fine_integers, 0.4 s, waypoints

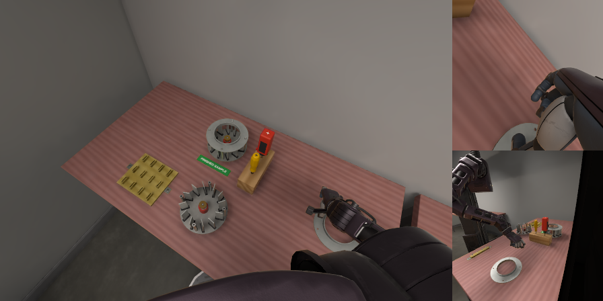R 282 -395 80, 0 0 -100, 83 -55 0, 30, tips 12 10 92, 13 68 92, 5 37 62, -8 34 55, -18 33 50. Base. Head -14 56. Camera 118 -20 798, 54 -13 -83, -23 -97 0
28213,-39473,8010,-27641,-14849,-43,2987,1243,996,9153,1281,6835,9155,530,3650,6155,-812,3371,5510,-1773,3310,4979,0,0,0,-2361,9859

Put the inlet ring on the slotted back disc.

25242,-50874,5093,-29197,-11573,-8,3017,1235,986,9097,1265,6851,9132,555,3664,6241,-807,3379,5576,-1746,3305,5063,7,-3,0,-2361,9860
